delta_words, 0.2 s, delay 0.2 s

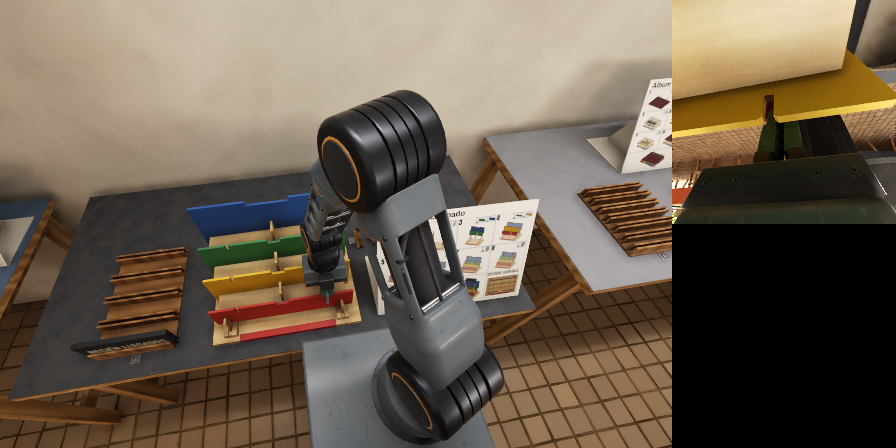R -24 696 306, 3 98 -19, 99 0 16, 6. Base. Camera 848, 0 81 58, 100 0 0

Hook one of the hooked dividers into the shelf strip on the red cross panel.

R down 2 tipaway 0 open 17 B500500500
